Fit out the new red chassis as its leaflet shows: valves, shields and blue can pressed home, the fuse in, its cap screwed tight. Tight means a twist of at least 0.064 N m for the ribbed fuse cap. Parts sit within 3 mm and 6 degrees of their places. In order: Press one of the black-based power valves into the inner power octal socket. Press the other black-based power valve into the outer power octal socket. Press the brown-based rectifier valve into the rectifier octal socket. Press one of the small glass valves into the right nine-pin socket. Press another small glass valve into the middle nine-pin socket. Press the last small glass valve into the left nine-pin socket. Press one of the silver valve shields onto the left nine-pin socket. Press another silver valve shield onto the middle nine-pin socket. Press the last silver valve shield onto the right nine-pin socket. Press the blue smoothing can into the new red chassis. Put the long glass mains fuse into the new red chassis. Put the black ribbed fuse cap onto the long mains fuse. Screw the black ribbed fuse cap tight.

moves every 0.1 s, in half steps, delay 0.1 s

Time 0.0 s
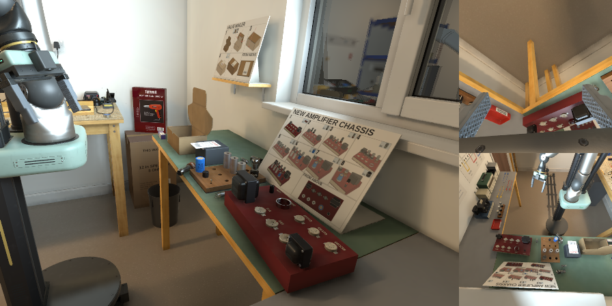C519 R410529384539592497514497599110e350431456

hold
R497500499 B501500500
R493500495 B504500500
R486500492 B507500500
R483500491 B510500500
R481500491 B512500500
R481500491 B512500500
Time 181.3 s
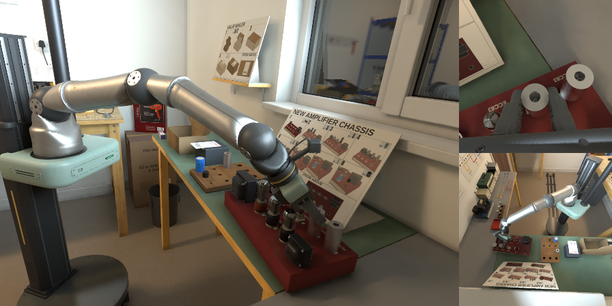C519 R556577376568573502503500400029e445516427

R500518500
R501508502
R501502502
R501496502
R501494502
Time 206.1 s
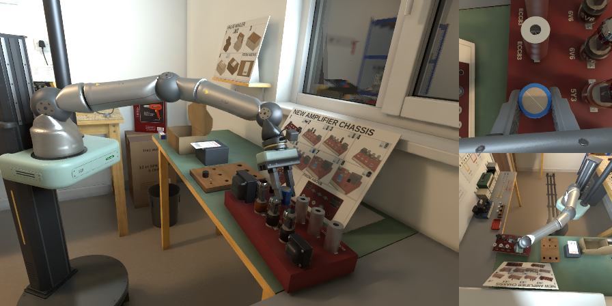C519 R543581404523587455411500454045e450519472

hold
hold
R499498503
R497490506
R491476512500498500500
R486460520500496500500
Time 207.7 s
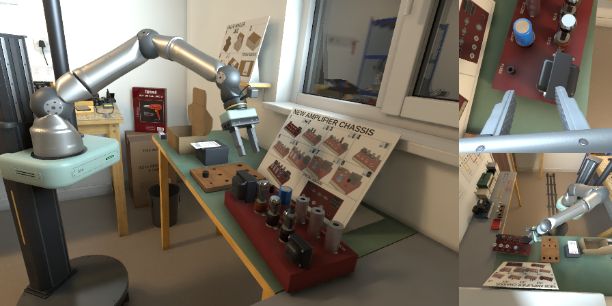C519 R516559429533587463426500433047e424483499

R426528560498488501500e436462533
R430538555500494500500e447474529
R436550549500496500500e460486526
R441562546
R452570540501500502488
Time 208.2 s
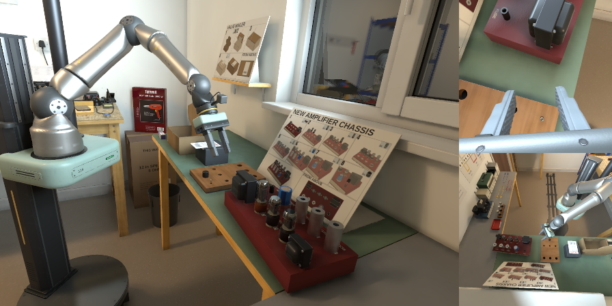C519 R496568444538586466433500426047e408473508

R463574528
R477564516500500500484
R490544506
R497522502
hold
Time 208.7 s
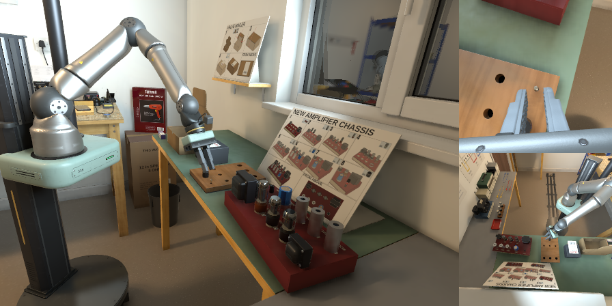C519 R487585451537586466433500426019e409475509

hold
hold
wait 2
R503504498
R505508497
R508516493
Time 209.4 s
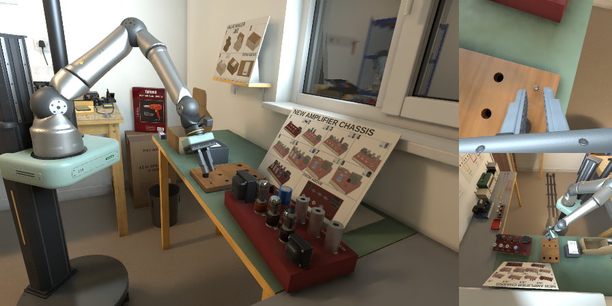C519 R487586451537586466433500426019e409475509

R509520492
R508522490
R508522490
R508518493
R505510497
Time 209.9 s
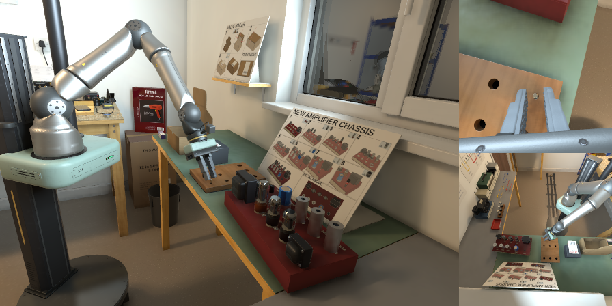C519 R489591449537587466433500426019e415477505

hold
hold
R500500500500500500497
hold
hold
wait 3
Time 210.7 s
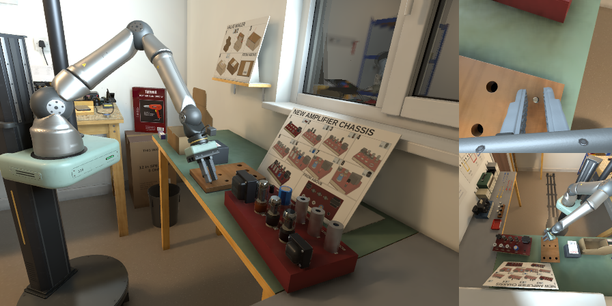C519 R490593448537586466433500426016e416477504

R500500500500500500497
hold
R500500500500500500497
hold
R500500500500500500497
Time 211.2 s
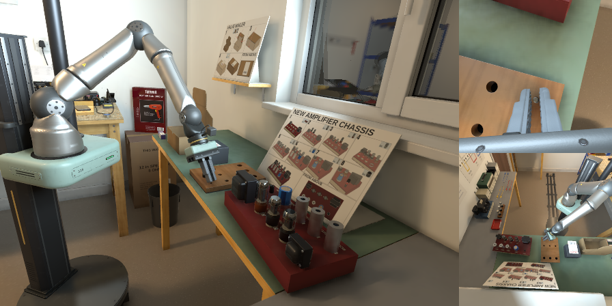C519 R490593448537586466433500426010e416477504

hold
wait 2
R500494500
R500488500
R501476502
R502462499
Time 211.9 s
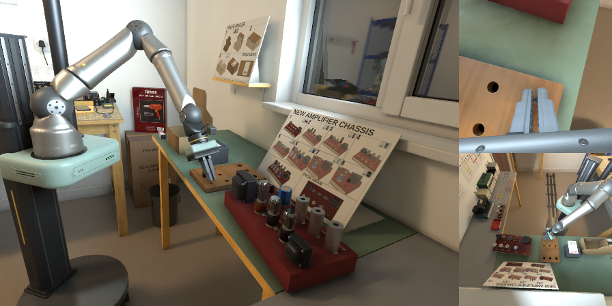C519 R490591448537587466433500426005e415477505

R507448496
R514438492
R525430488e484498516
R536422482e492502510
R549424476
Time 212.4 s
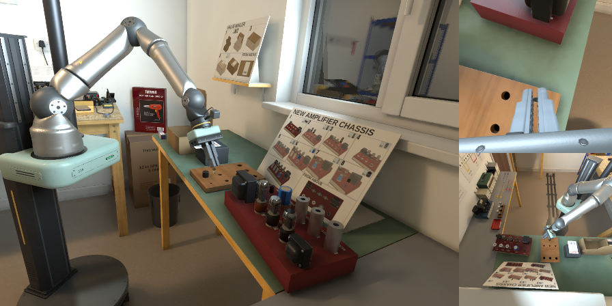C519 R493576447537587467433500426005e409475508

R558428468
R568440462
R576454460
R580472458
R580488458
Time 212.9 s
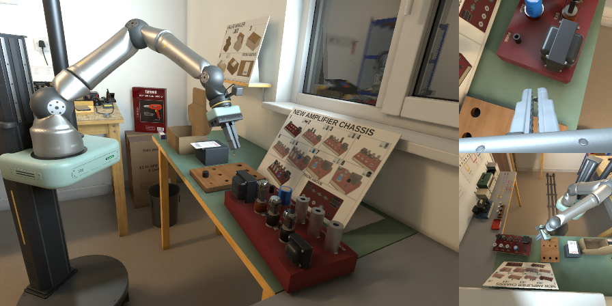C519 R510558438537587466433500426005e416477503

R578506459e564548463
R575520461
R564538467
R553550471
R540556481
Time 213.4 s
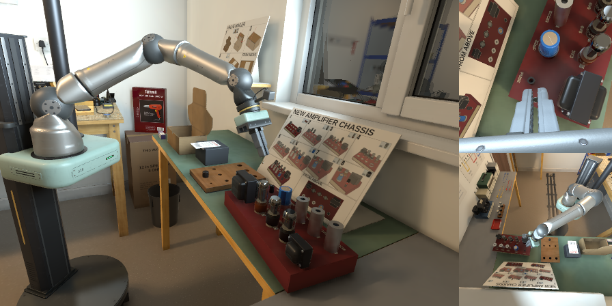C519 R532563426537587466433500426005e436493490

R527556487
R515542494
R505524497
R500508500
hold
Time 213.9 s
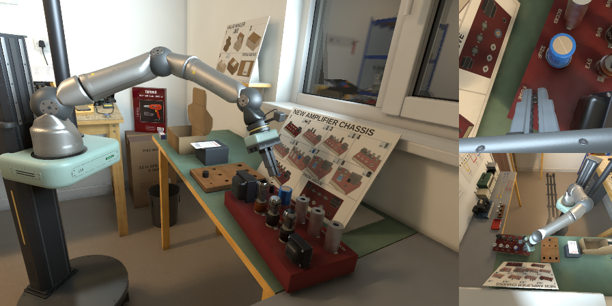C519 R537573423537587466433500426005e440499487

hold
hold
R500502500499500498500
R500504500495500496500
R500508500495500496500
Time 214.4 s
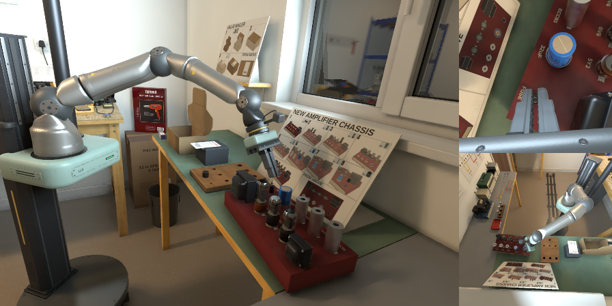C519 R537574423538586466433500426005e440499487

R498512501498500497500
R500510500499500498500
R501506502
hold
hold
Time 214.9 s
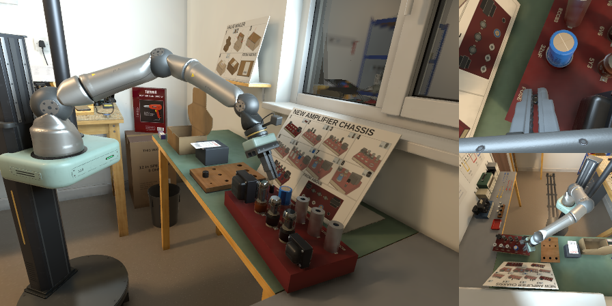C519 R537576424540584464433500426006e440500489

hold
R500504500
R500508500
R500514500
R500516500
R500514500
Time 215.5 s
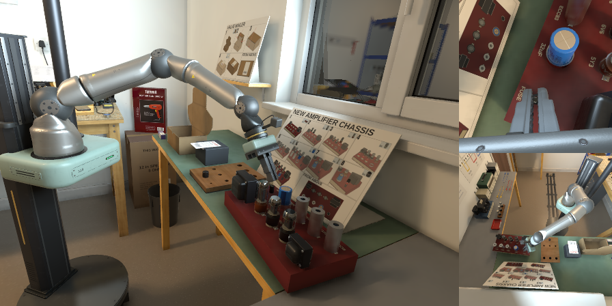C519 R537578424540584464433500426006e440501489

R500510500
hold
hold
hold
R500500500500500500514
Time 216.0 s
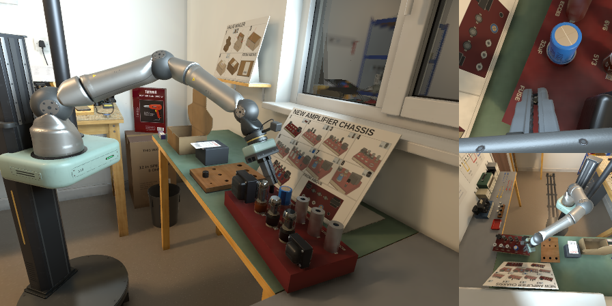C519 R538580423540584464433500426006e440502488

hold
hold
hold
R498496501
R494488506
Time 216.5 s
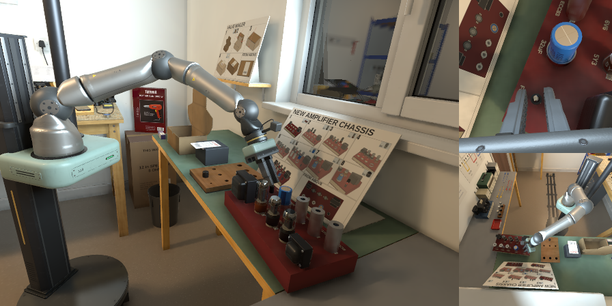C519 R537580424540584464433500426020e440502488

R489476509499498503500e489488513
R485460514499492505503
R481444518497484511500
R473432518496474516500
R466430522494464522512
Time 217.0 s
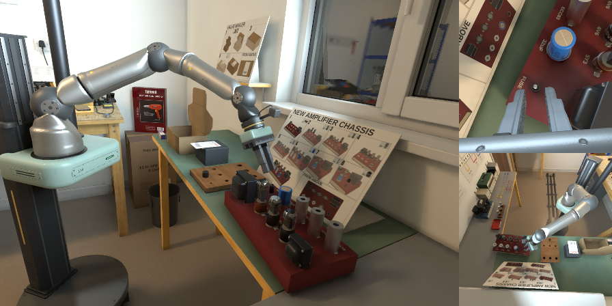C519 R533569427538586466440495420023e437495491

R461430528493458527500
R453436534494456529500
R444448540496456528500e457446502
R437460544498454524500e452448505
R434474546498454524500
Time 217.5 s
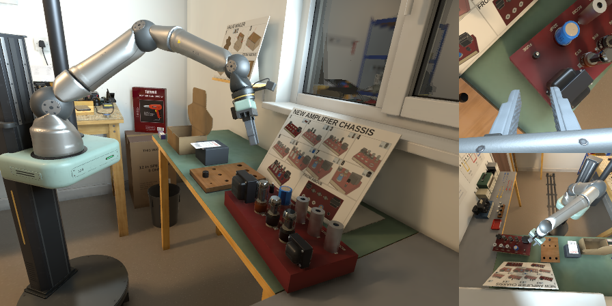C519 R520552436528593475481480404035e426479489

R431492548498452524500
R428506551500452523500
R429520549501452522500
R432536547503450521500
R437550544504450519500e478480494
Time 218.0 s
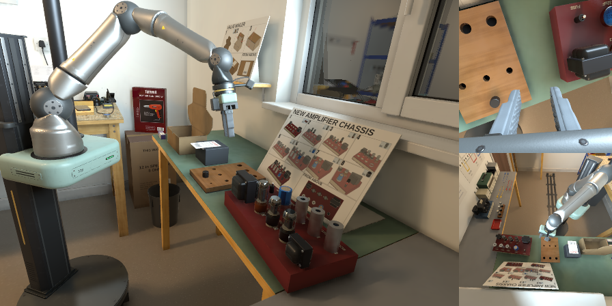C519 R501553450516598485531481407035e413466489

R443560538504452519500
R451570535506452518500
R457578530506452515500
R465582523508456514500
R473582518507460512500
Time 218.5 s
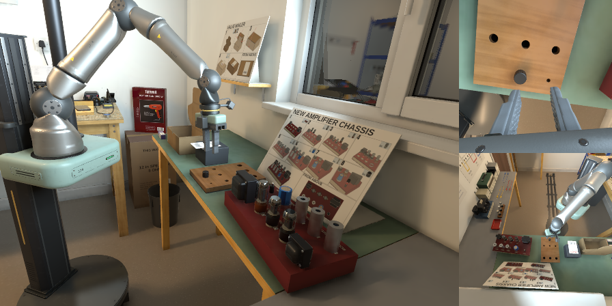C519 R486572460505600495572493431035e411463486

R483570510505470509500e533524492
R490544506503482505500e522518499
R497522502504492502500e512510497
R498508501e504504500
R500502500500500500500
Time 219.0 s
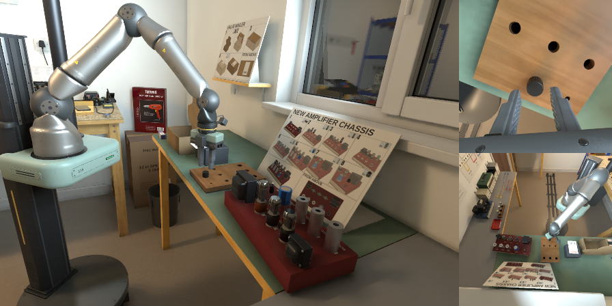C519 R483586462500600500585500447035e418468484

hold
hold
R501502502
R501508502
R500516500
R500524500
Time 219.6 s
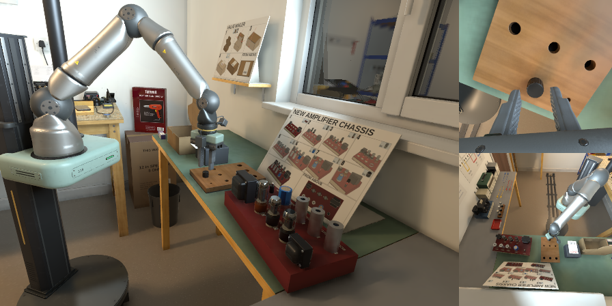C519 R483587462500600500585500447035e419469484

R500526500
R500524500
R500516500
R500510500
hold
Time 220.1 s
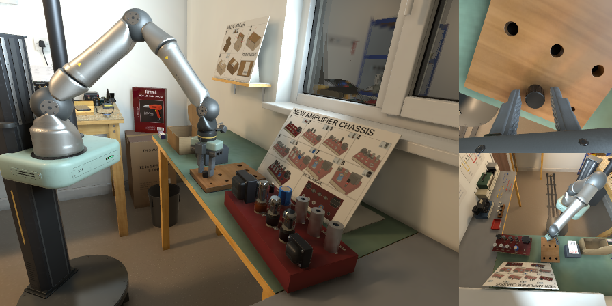C519 R483593462500600500585500447035e422471484

hold
R500500500500500500496
hold
R500500500500500500496
hold
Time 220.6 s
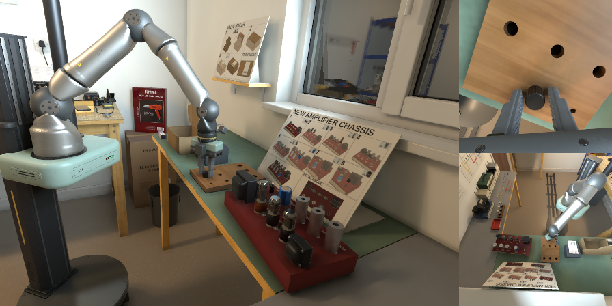C519 R483593462500600500585500447031e422472484

R500500500500500500496
hold
R500500500500500500496
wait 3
R500494500500500500496
R502484499500498500500
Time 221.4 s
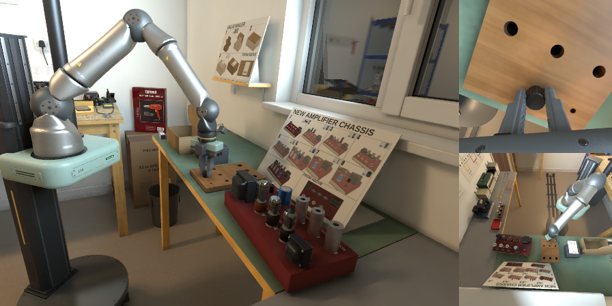C519 R483593462500600500585500447022e422471484

R505464497500492500505
R511446491500486500500
R523430484500476500500
R537420476500468500500
R546422468500464500500e498492476
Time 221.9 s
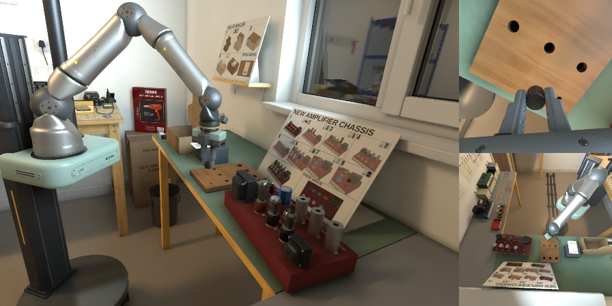C519 R486582460500600500590500457021e418467481

R552430463500464500500
R559442458500464500500
R565452453500464500500
R568464451500464500500
R571476451500464500500
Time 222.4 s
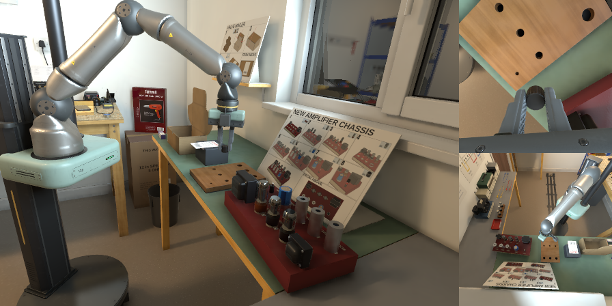C519 R501563449500600500600500490021e422468472

R575486449500464500500
R575498447500464500500
R575510447501464497500e558574452
R574522448501462497500e557586451
R569538452499460498500
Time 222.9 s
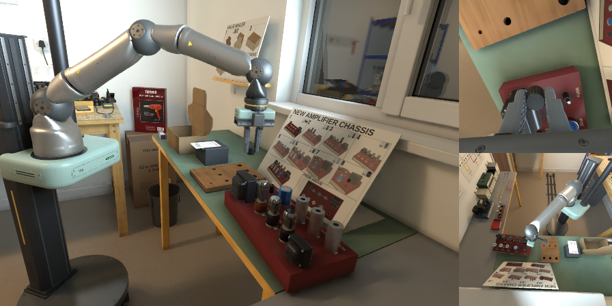C519 R522560435499600500597501525021e437485459

R563552456501462497500
R546556468502468499500
R530552480500476500500
R517540490499486498500
R508524498501494497500
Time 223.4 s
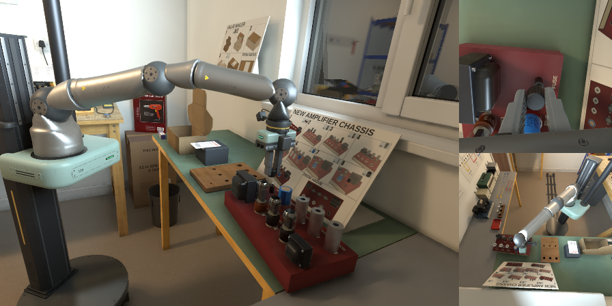C519 R536574424499600500583501555021e448513445

R503508501
hold
R500500500
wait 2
R500502500
R498506501
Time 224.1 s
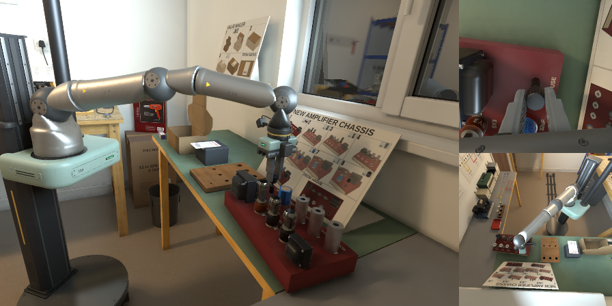C519 R537577424500600500582500557021e449515445

R499510503
R501512502
R500514500
R499512498
R500510500
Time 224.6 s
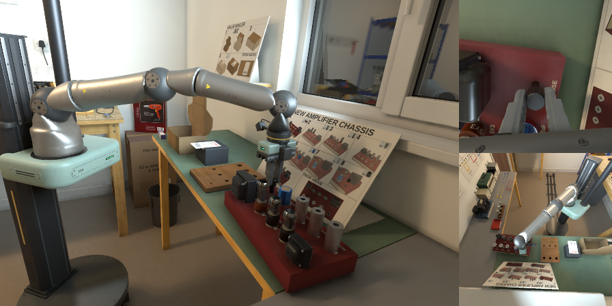C519 R537580424500600500582500557021e449515445

R500508500
hold
hold
R500502500500520500506
R500502500500546500500
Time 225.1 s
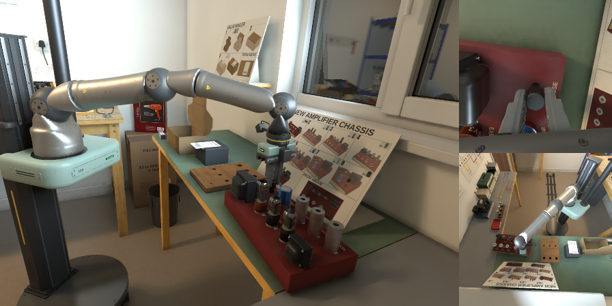C519 R537581424500600500583500555021e449515445

R500502500500570500500
R500502500500588500500
R500502500500598500500
R500502500500600500500
R500502500500598500500
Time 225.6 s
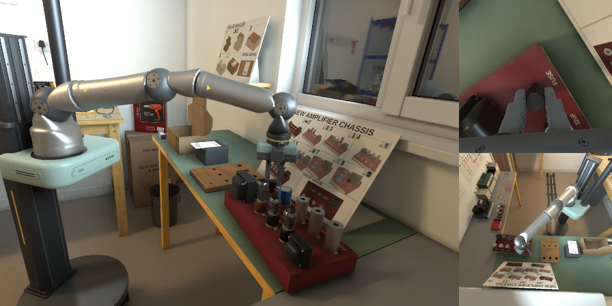C519 R537581424500600500598500481021e449515446

R500502500500598500500
R500502500500600500500
R500502500500600500500
R500502500500600500500
R500502500500600500500
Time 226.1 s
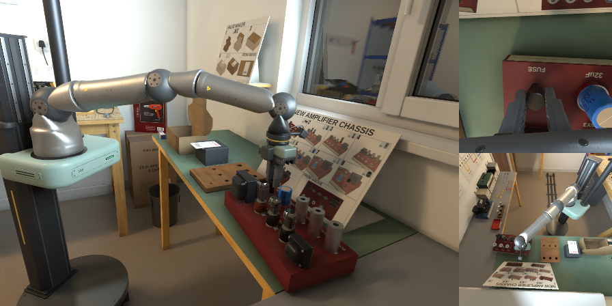C519 R537581424500600500542500409021e449516447

R500502500500600500500e505512509
R500502500500600500500
R500502500500598500500
R500502500500598500500
R500502500500600500500
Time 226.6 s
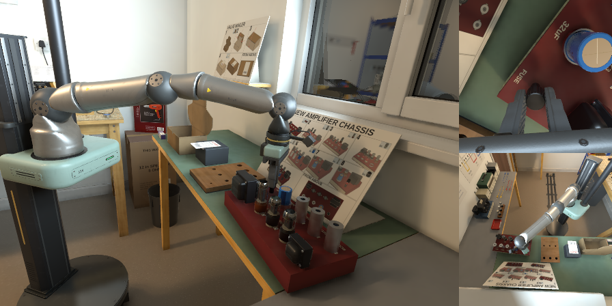C519 R537581424500600500450500413021e450517449

R500502500500600500500
R500502500500598500500
R500502500500600500500
R500502500500600500500
R500502500500598500500
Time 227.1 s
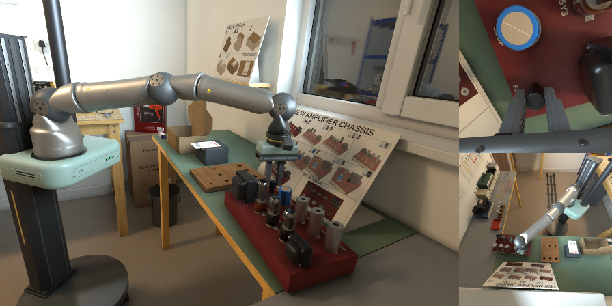C519 R537581424500600500400500491021e450518450

R500502500500600500500
R500502500500600500500
R500502500500600500500
R500502500500596500500
R500502500500578500500
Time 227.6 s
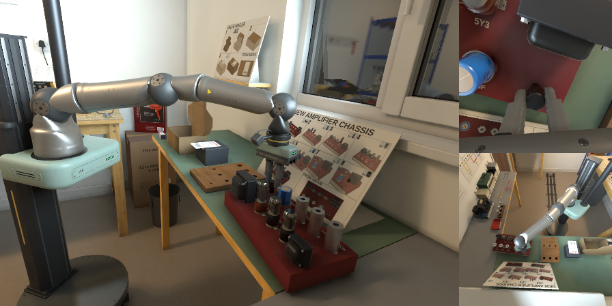C519 R537581424500600500435500576021e450519451

R500502500500556500500
R500502500500530500500
R500502500500510500510
R500502500500500500508
hold
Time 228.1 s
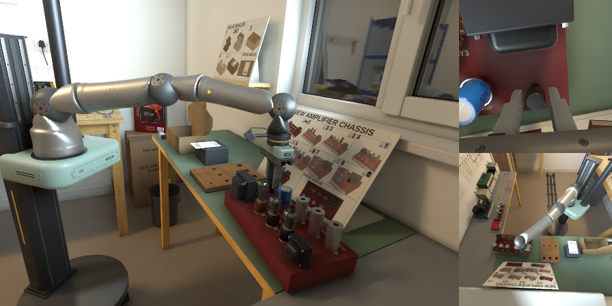C519 R537582424500600500466500594031e450519451

hold
R500500500500496500500
R500500500500480500500e503504505
R502500499500458500500
R503500501500432500500
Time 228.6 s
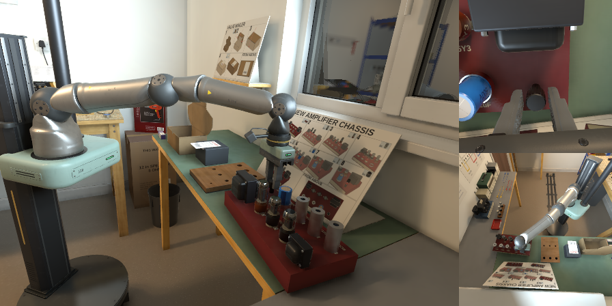C519 R537582424500600500455500589029e451519452

R500498500500412500500
R500498500500402500500
R500500500500402500500
R500500500500402500500
R500500500500402500500
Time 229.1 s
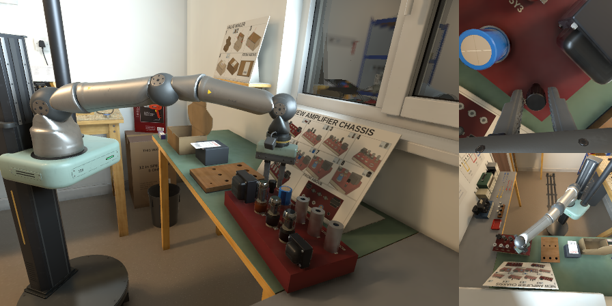C519 R537582424500600500403500524029e450519451

R500500500500402500500
R500500500500402500500
R501500502500404500500
R500500500501404502500
R500500500500402500500e504504500
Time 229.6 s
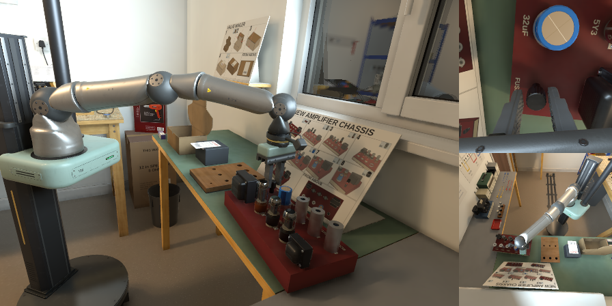C519 R537582424500600500423500436029e450517449

R500500500500402500500
R498500501500402500500
R499500498500402500500
R500500500500402500500
R500500500500402500500
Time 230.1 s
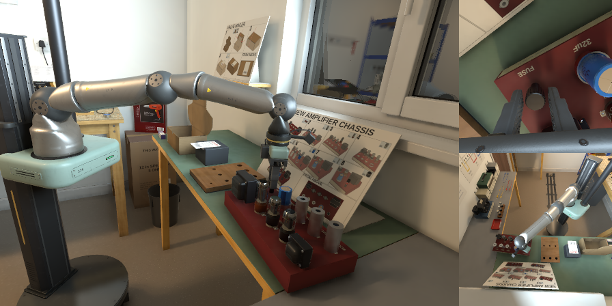C519 R537582424500600500516500401029e450517448

R500500500500402500500
R500500500500402500500
R500502500500402500500
R500500500500404500500
R500500500500402500500
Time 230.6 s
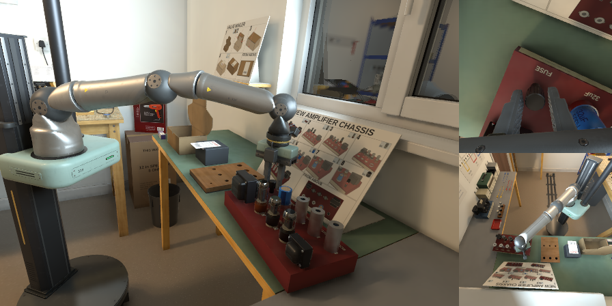C519 R537582424500600500585500447029e450516447

R500500500500406500500
R500500500500424500500
R500500500500446500500
R500500500500470500500
R500500500500490500490
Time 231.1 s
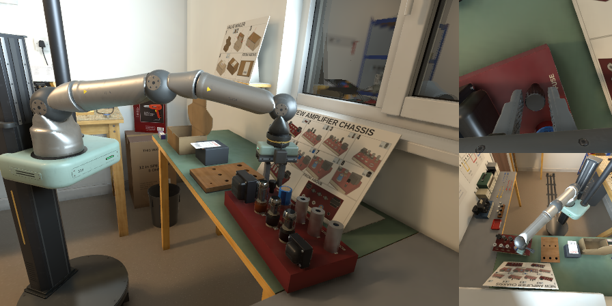C519 R537582424500600500599500516029e449516445

R500500500
hold
R500500500500502500497
hold
hold
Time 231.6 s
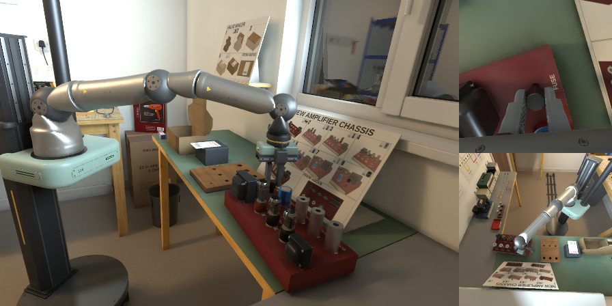C519 R537582424500600500599500515021e449516445

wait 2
R500500500500522500500
R500500500500548500500
R500500500500574500500
R500500500500594500500e503504512
R500500500498604501500
